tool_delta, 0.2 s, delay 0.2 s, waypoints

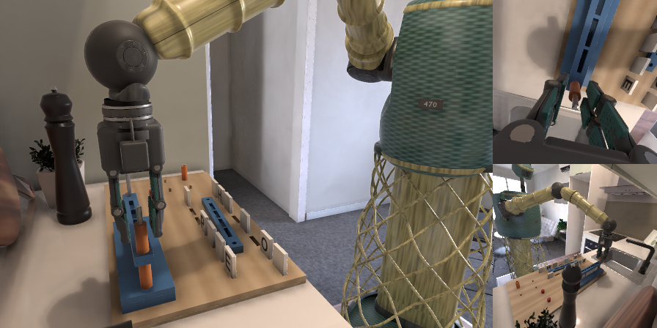R -157 229 448, 0 100 0, 92 0 39, 31. Base. Camera 381, 0 30 95, 100 0 0

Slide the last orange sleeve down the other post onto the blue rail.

R512505456501500500500 B500500500
